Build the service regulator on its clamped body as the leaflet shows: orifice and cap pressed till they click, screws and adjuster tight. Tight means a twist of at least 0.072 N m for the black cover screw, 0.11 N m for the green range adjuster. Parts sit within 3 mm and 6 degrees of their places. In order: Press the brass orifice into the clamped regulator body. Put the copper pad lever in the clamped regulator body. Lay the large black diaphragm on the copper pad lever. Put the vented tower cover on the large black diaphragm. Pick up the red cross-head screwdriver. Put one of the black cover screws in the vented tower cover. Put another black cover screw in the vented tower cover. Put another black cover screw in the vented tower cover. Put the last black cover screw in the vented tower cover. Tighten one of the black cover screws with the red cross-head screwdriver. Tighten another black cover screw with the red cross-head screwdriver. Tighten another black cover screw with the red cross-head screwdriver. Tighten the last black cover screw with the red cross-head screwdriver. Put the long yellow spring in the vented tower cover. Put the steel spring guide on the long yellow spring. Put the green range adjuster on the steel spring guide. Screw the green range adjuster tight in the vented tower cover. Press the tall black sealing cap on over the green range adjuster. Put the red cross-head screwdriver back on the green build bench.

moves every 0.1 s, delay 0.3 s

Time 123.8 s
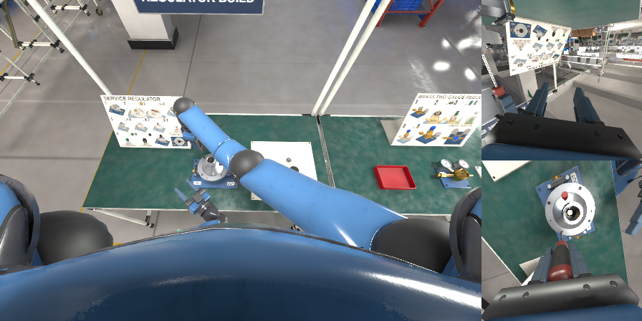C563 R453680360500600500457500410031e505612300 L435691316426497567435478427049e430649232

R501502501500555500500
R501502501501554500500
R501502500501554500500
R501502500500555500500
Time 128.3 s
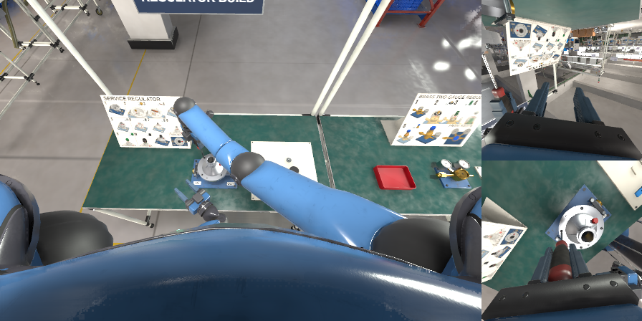C563 R454679359500600500588500452031e506614299 L435691315426497567435478427049e430649232

R499503500500543500500
R499503500500553500500
R499502501500555500500
R499502501500555500500
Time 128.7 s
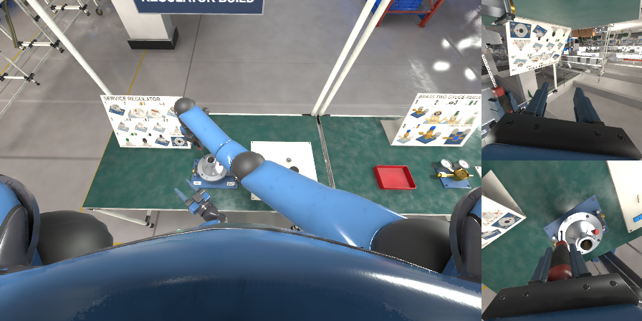C563 R454680360500600500584500446031e506614300 L435691316426497567435478427049e430649232

R500502501500555500500
R500502501501555501500
R500502501501555500500
R500502501500555500500
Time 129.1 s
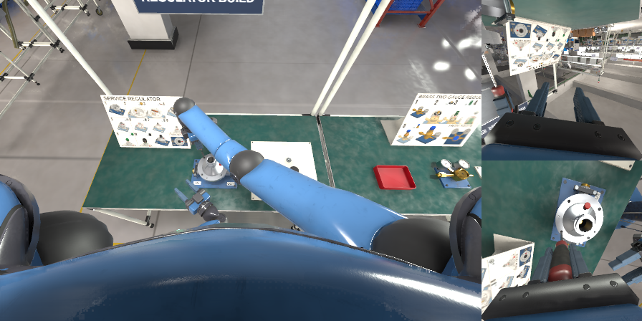C563 R453680360500600500518500402031e505613300 L435691316426497567435478427049e430649232

R500502501500555500500
R501502501500555500500
R501502501500555500500
R501502501500555500500
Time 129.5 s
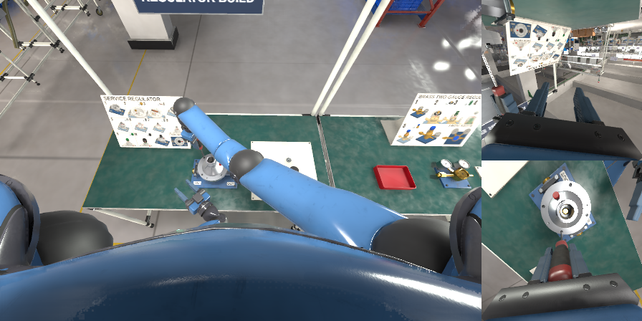C563 R453680360500600500431500428031e505612300 L435691316426497567435478427049e430649232

R501502501501555500500
R501502500501555500500
R502502500501555500500
R502502500500555500500
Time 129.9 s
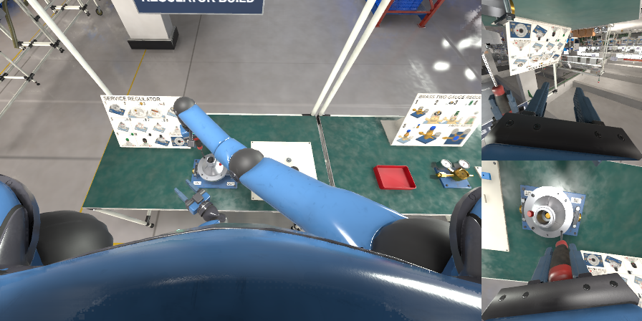C563 R454680361501600500400501502031e505612301 L435691316426497567435478427049e430649232

R502502500500555500500
R501502500500555500500
R501502499501555500500
R501502499501555500500
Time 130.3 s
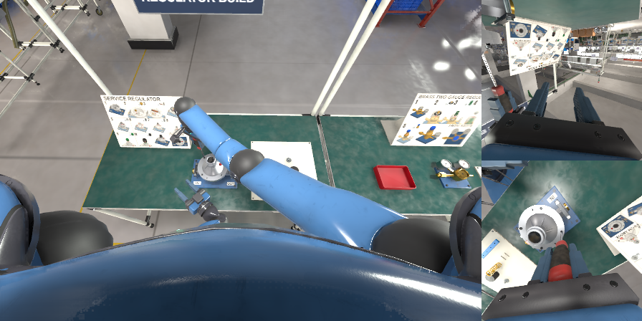C563 R454680360500600500427501568031e506612300 L435691316426497567435478427049e430649232

R501502499500554500500
R501502499500555500500
R500502499500551500500
R500502499500532500500
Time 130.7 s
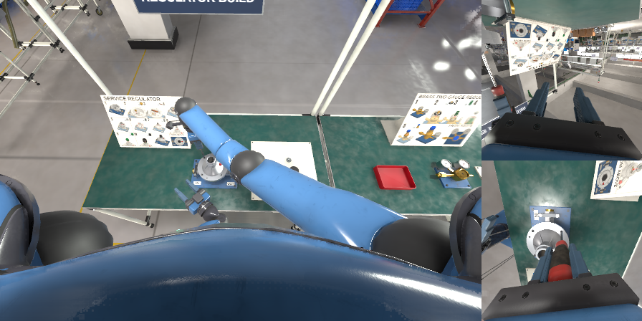C563 R454680360500600500501500600031e506613300 L435691316426497567435478427049e430649232

hold
R501502500500502500500
hold
hold
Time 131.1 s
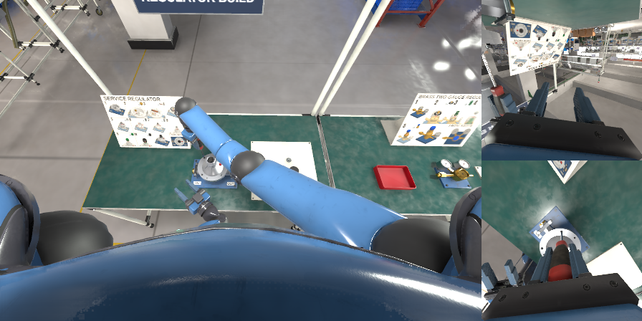C563 R454680360500600500557500582031e506614300 L435691316426497567435478427049e430649232

R500499500
R500496500500497500500
R500495500500477500500
R501497501500456500500
R501499501500448500500
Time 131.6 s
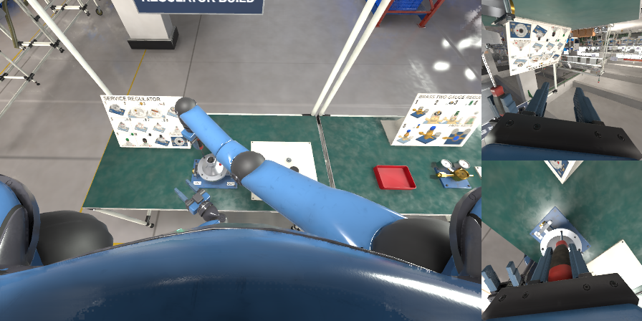C563 R454679360500600500555500583031e506614299 L436691315426497567435478427049e430649232

R500500501500446500500
R499500501500446500500
R499499501500446500500
R499499500500446500500
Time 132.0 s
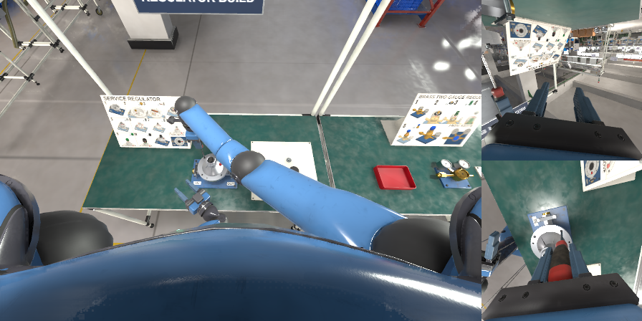C563 R455679360500600500484500599031e506613300 L435691315426497567435478427049e430649232

R499500500500446500500
R499500500500446500500
R499499500500446500500
R499499499500446500500
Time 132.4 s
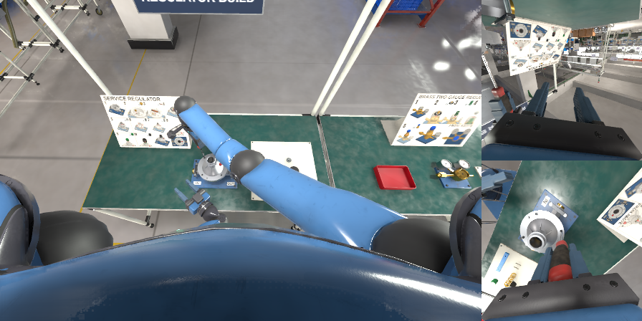C563 R454679360500600500417500555031e506613300 L436691315426497567435478427049e430649232

R499499499500446500500
R500500499500446500500
R500500499500446500500
R500499499500445500500
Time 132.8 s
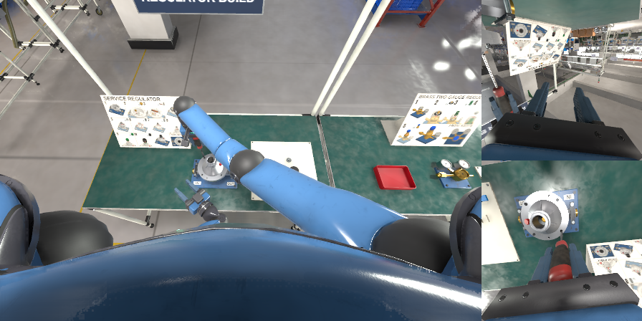C563 R454679360500600500406500466031e506613300 L436691315426497567435478427049e430649232

R499499499500445500500
R500500498500446500500
R500500498500446500500
R500499499500446500500
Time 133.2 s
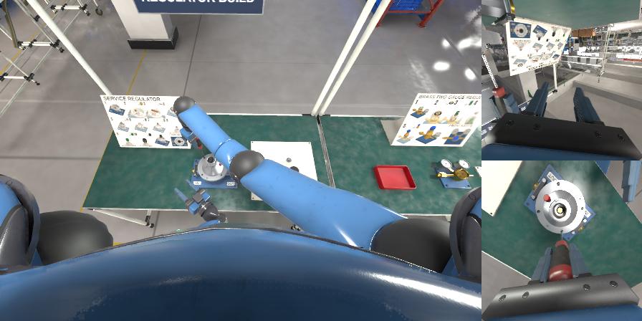C563 R453679360500600500453500412031e506613300 L435691315426497567435478427049e430649232

R500499499501446500500
R501499499501446500500
R501500499500446500500
R501499500500446500500
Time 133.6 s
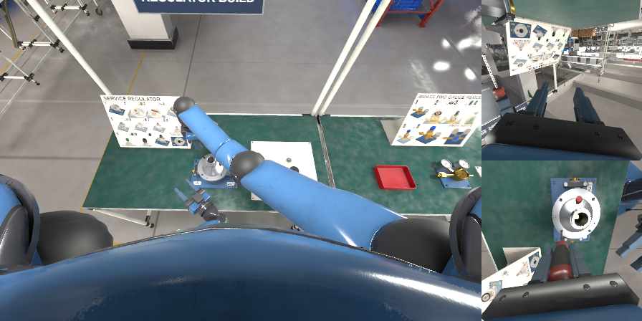C563 R453679360500600500534500406031e506614299 L436691315426497567435478427049e430649232

R501500500500450500500
R501503500500469500500
R500505500500493500500
R500503500500521500500
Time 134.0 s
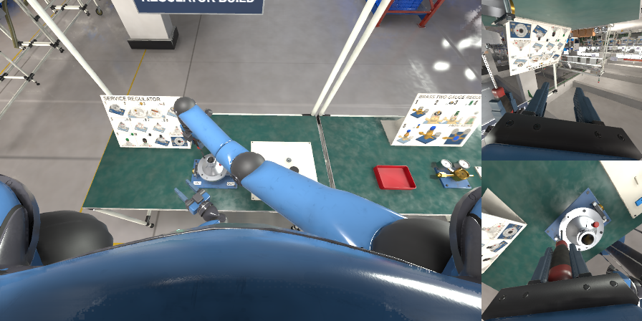C563 R454679359500600500591500459031e506614299 L436691315426497567435478427049e430649232

R499503500500544500500
R499503500500553500500
R499502500500555500500
R499502500500555500500
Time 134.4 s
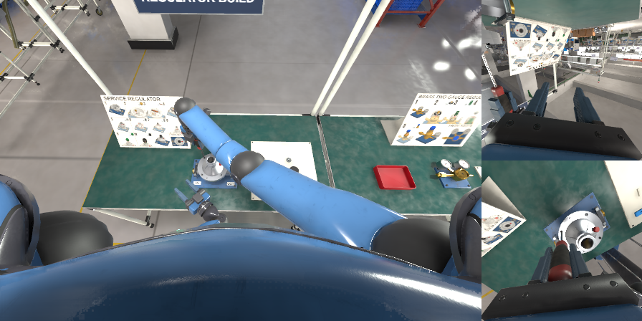C563 R454680360500600500579500438031e506613300 L435691316426497567435478427049e430649232

R499502501500555500500
R500502501500555500500
R500502501501555501500
R500502501501555501500
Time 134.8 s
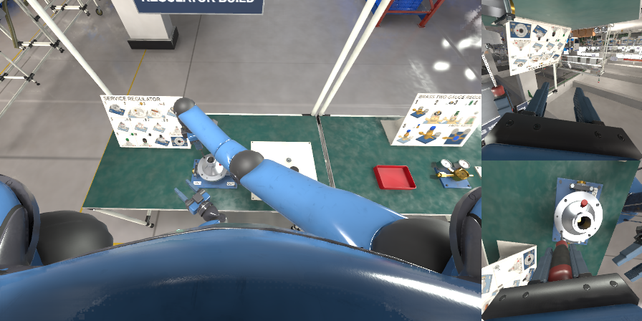C563 R453680360500600500507500400031e505612300 L435691316426497567435478427049e430649232

R500502501500555500500
R500502501500555500500
R501502501500555500500
R501502501500555501500
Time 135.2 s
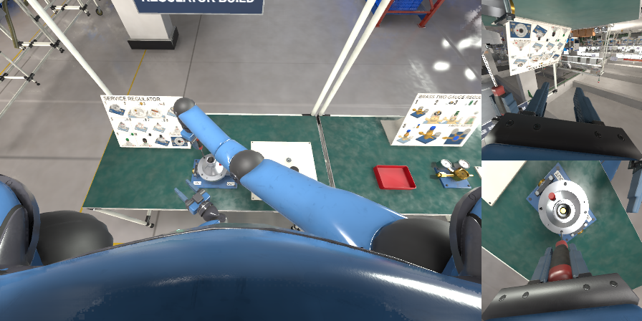C563 R453680360500600500431500428031e505612300 L435691316426497567435478427049e430649232

R501502501500555501500
R501502500501555500500
R501502500501555500500
R501502500500555500500
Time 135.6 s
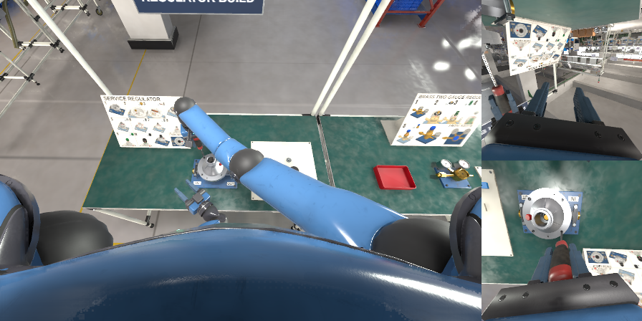C563 R454680361500600500400500502031e505612301 L435691316426497567435478427049e430649232

R501502500500555500500
R501502500500555500500
R501502500500555500500
R501502499501555500500
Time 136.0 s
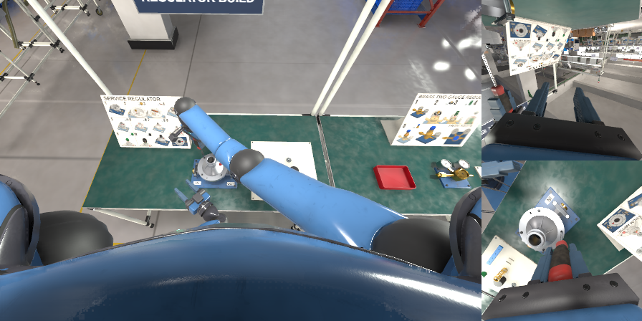C563 R454680360501600500443501582031e506612300 L435691316426497567435478427049e430649232

R501502499501555500500
R501502499500555500500
R501502499500551500500
R500502499500532500500
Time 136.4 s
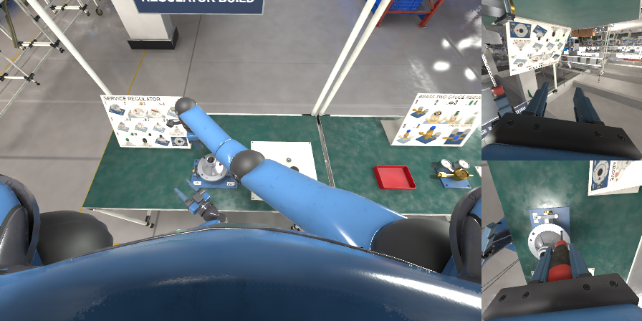C563 R454680360500600500512500599031e506613300 L435691316426497567435478427049e430649232

hold
R500502500500502500500
hold
hold
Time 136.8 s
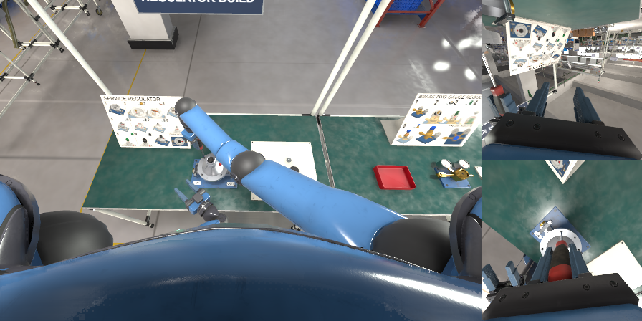C563 R454680360500600500557500582031e506613300 L435691316426497567435478427049e430649232

R501499500
R501496500500496500500
R501496500500477500500
R500497501500457500500
R500498501500448500500
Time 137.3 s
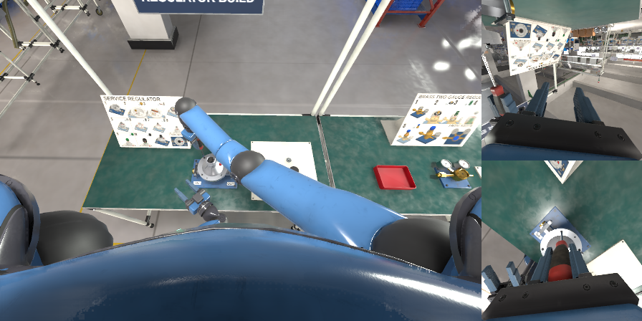C563 R455680360500600500556500583031e507614299 L436691315426497567435478427049e430649232

R500499501500446500500
R500500500500446500500
R499500501500446500500
R499500500500446500500
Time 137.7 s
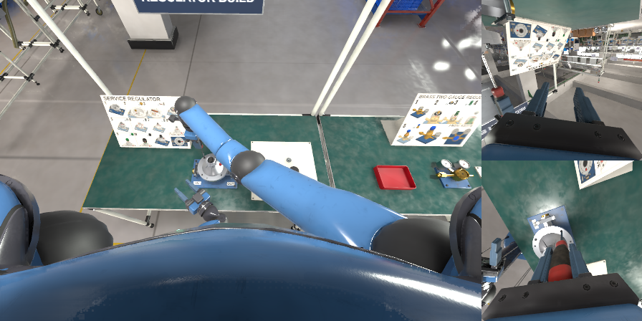C563 R455679360500600500495500600031e506613300 L435691315426497567435478427049e430649232

R499499500500446500500
R499499500500446500500
R499499500500445500500
R499500499500445500500
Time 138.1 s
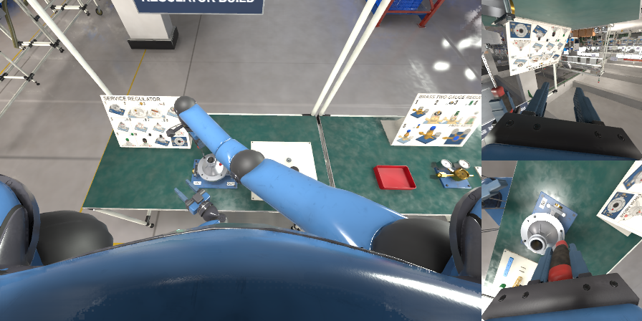C563 R454679360500600500417500555031e506613300 L436691315426497567435478427049e430649232

R499500499500446500500
R499499499500446500500
R499499499500446500500
R500500499500446500500
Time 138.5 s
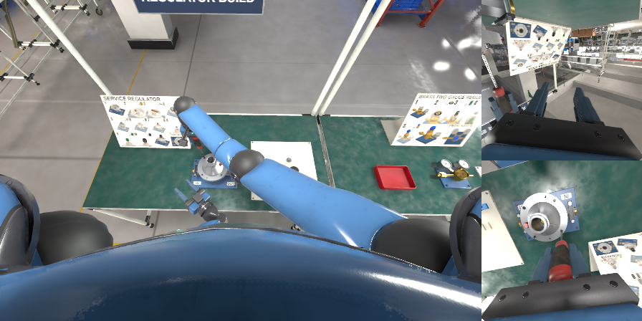C563 R454679360500600500401500485031e506613300 L436691315426497567435478427049e430649232

R500500499500446500500
R500499499500446500500
R500499499500446500500
R500500498500446500500
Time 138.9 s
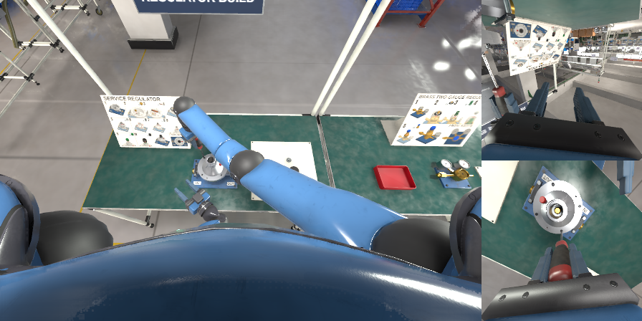C563 R453679360500600500444500417031e506613300 L436691315426497567435478427049e430649232

R501500498500446500500
R501499499501446500500
R501499500501446500500
R501499499500445500500
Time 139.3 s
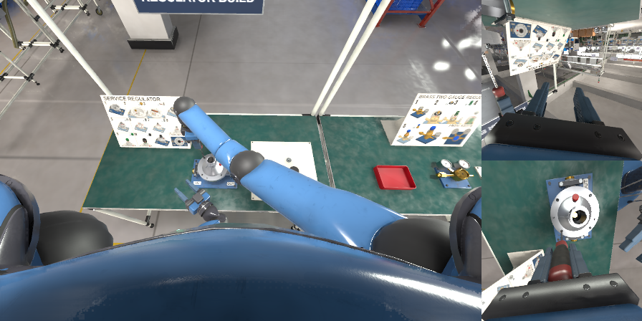C563 R453679359500600500524500403031e506614299 L436691315426497567435478427049e430649232

R501500499500449500500
R501503500500469500500
R500505500500493500500
R499503500500520500500
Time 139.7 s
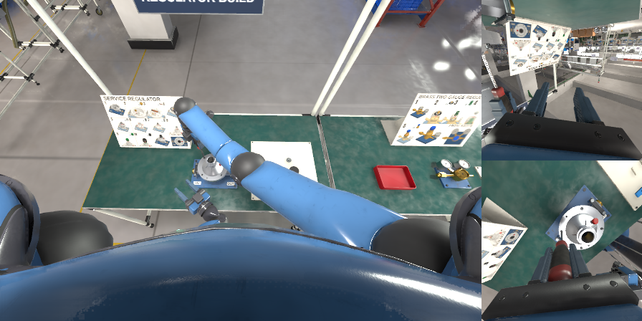C563 R454679359500600500588500452031e506614299 L435691315426497567435478427049e430649232

R499503500500540500500
R499503500500548500500
R499502501500550500500
R499502501500551500500
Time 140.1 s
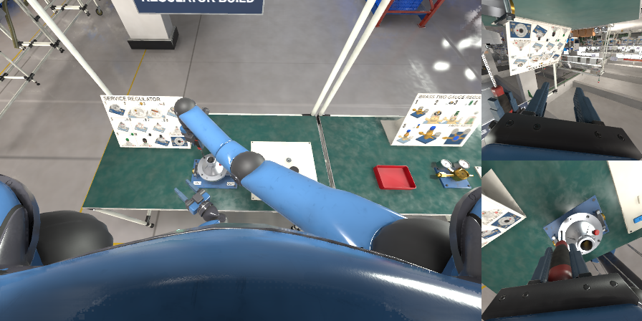C563 R454680360500600500586500448031e506614300 L435691316426497567435478427049e430649232

R500502501500551500500
R500502501500550501500
R500502501500550501500
R500502501500551500500
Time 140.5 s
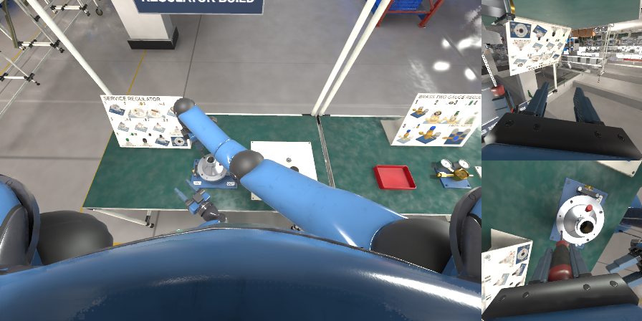C563 R453680360500600500526500404031e505612300 L435691316426497567435478427049e430649232

R500502501500550500500
R500502501501550500500
R500502501501551500500
R500502501500551500500
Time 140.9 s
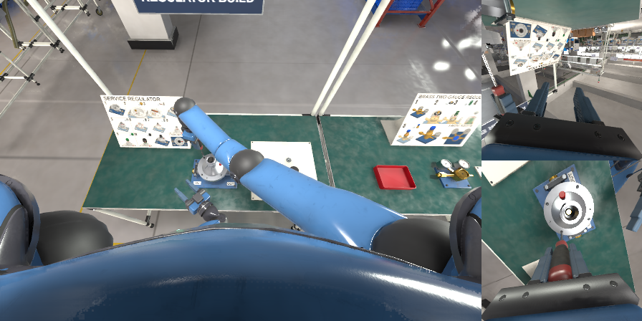C563 R453680360500600500453500412031e505612300 L435691316426497567435478427049e430649232

R501502501500550500500
R501502501501550501500
R501502501501547501500
R501502501500530500500
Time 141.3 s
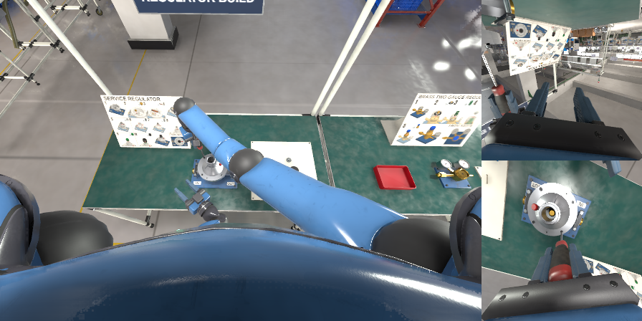C563 R453680361501600500405501469031e505611301 L435691316426497567435478427049e430649232

hold
hold
hold
R501502500501522500500
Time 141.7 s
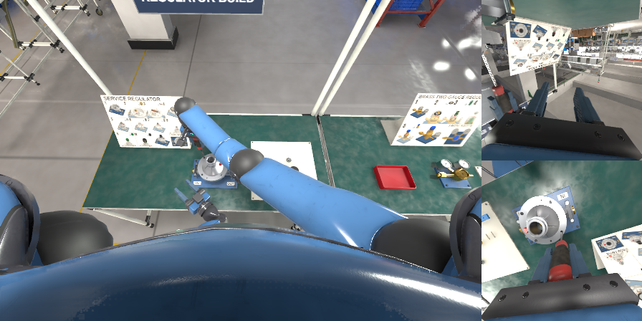C563 R454680361500600500402500522031e505612301 L435691316426497567435478427049e430649232

R501502500501543500500
R501502501500550500500
R501502501500547500500
R501502500501530500500
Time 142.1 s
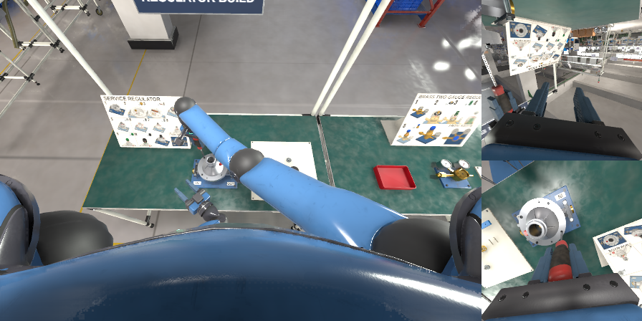C563 R454680360500600500414500550031e505612300 L435691316426497567435478427049e430649232

hold
hold
hold
R502501501500499500500
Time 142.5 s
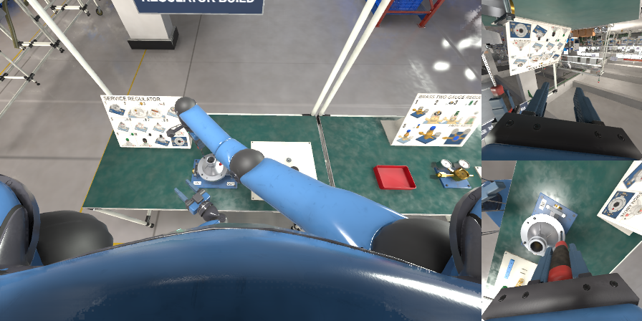C563 R454680360500600500442500582030e506613300 L436691316426497567435478427049e430649232

R502500501500495499500
R502496501
R502492501501495499500
R500492500501476499500
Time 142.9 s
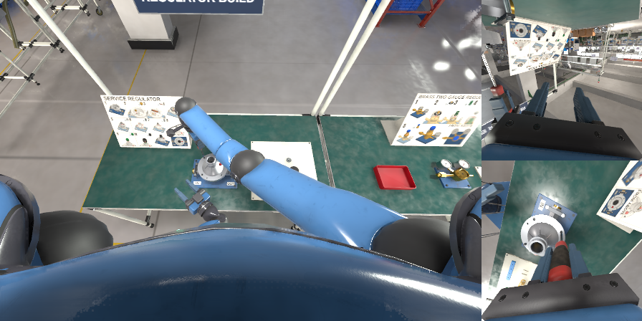C563 R454680360499600500441500581030e506613300 L436691316426497567435478427049e430649232

R497496497500455500500
R495498495500446500500
R493499493500445500500
R491500490500445500500
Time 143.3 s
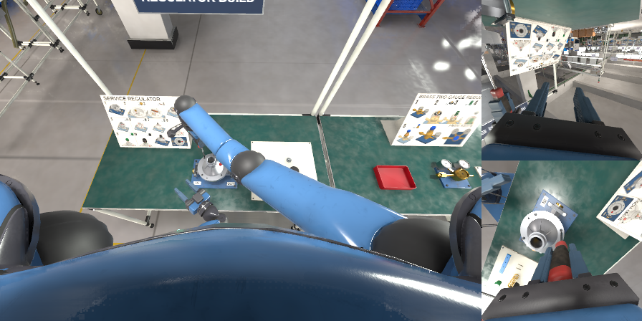C563 R454678360501600500421500561030e506613299 L435691315426497567435478427049e430649232

R491500488500445500500
R493499487500444500500
R494499485500444500500
R495500483500444500500
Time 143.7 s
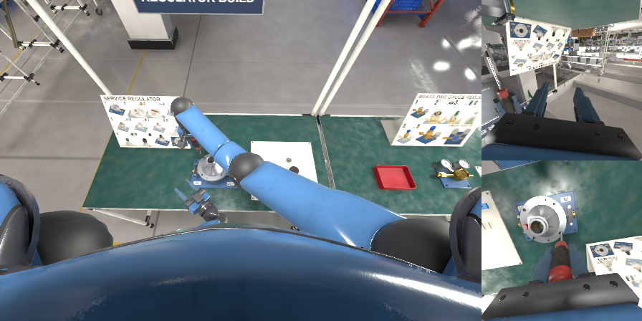C563 R451678357500600501402500481030e505615297 L436691315426497567435478427049e430649232

R497499482500445500500
R500499482500445500500
R502500483500445499500
R503500485500445499500
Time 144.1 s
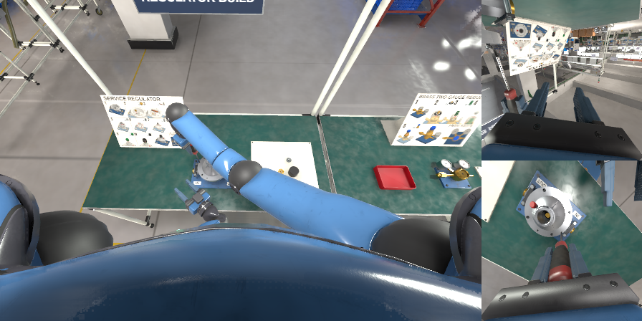C563 R448678350499600500450500413030e505619292 L435691315426497567435478427049e430649232

R504500486500445500500
R505500488500444500500
R505500491500444500500
R504499494500445500500
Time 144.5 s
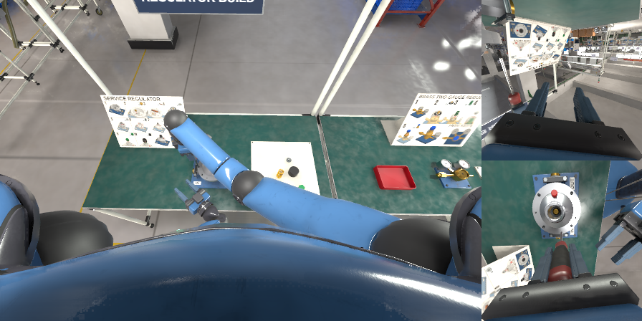C563 R449677343500600500532500405030e508625287 L436691315426497567435478427049e430649232

R503499496500445500500
R502500498500444500500
R502500500500448500500
R501500500500468500500
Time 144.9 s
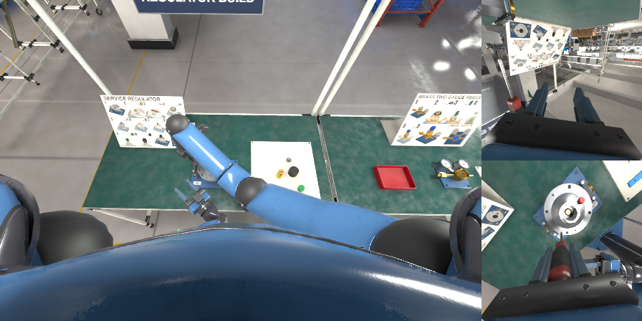C563 R451677339500600500592500461030e509628285 L435691315426497567435478427049e430649232

hold
hold
R500499500500500500500
hold
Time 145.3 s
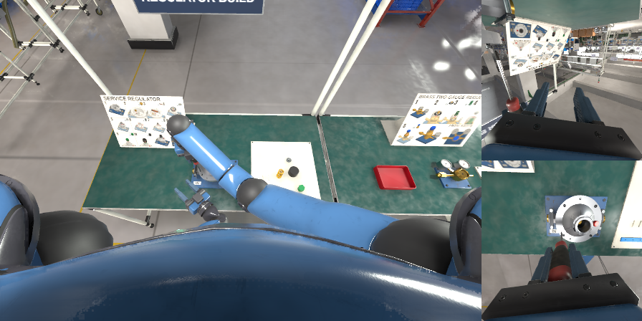C563 R452678339500600500598500521030e510628285 L436691315426497567435478427049e430649232

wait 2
R503500494
R506501489
R506502490500500499500
R503503495
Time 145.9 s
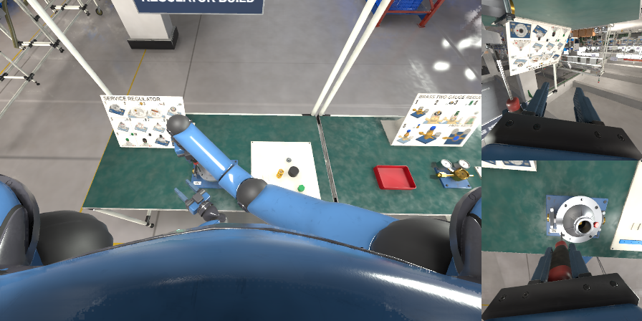C563 R452678337500600500598500521030e510629284 L436691315426497567435478427049e430648232

R501504498
R500505500500503500500
R500504500500521500500
R500504499500541500500
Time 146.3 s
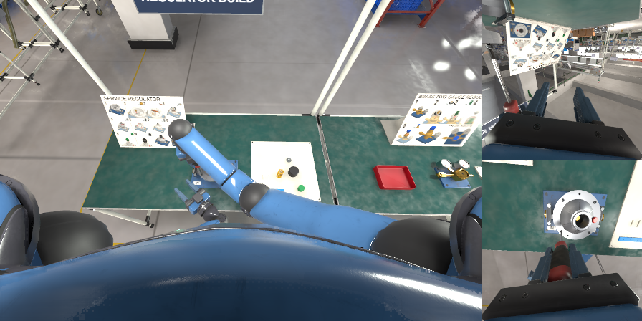C563 R453679336500600500598500521030e512631282 L435691316426497567435478427049e430649232

R499504499500549500500
R499504500500551500500
R499503500499551500500
R499503500499551500500
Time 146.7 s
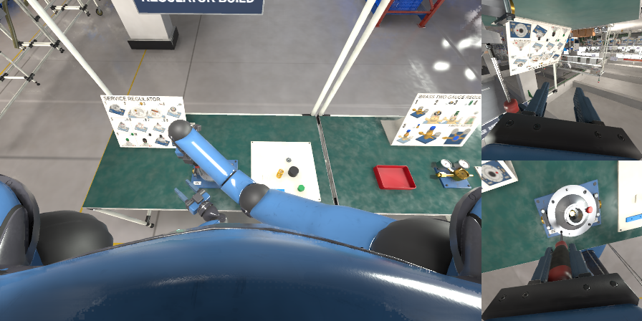C563 R453679336501600501592500462030e511631282 L435691316426497567435478427049e430649232

R499503500500551500500
R500503501500551501500
R500503501500551501500
R499503501500551501500
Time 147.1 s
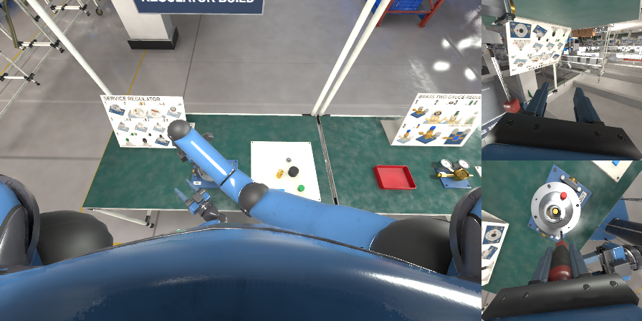C563 R453679336501600500547500412030e511630283 L435691316426497567435478427049e430649232

R499502501500551500500
R500502501500551500500
R500502501500551501500
R501502501500551501500
